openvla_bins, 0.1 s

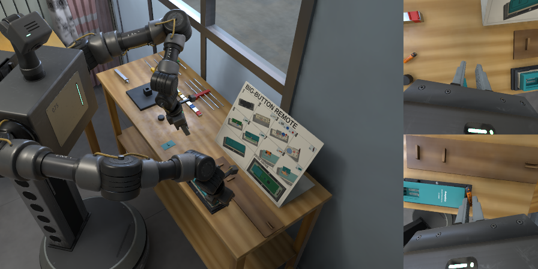R 71 231 1258, 22 47 86, 79 43 -44, 9. L -65 -19 1501, 33 60 73, 24 69 -68, 23. Base. Camera 1133, 0 -70 -71

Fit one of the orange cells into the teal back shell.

124 124 132 126 118 119 15 128 128 128 128 121 121 54 128 128 128
